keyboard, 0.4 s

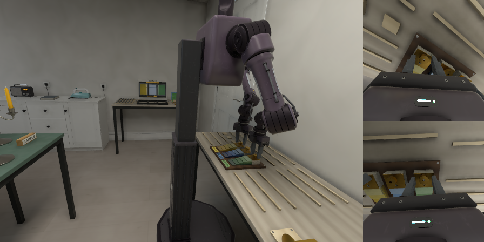R 431 418 824, 0 100 0, 21 0 -98, 42. L 404 419 992, 0 100 0, 60 0 -80, 42. Base. Camera 478, 1 28 96, 100 -4 0

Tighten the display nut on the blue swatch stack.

R> d3 r16 s6 L> r3 q1
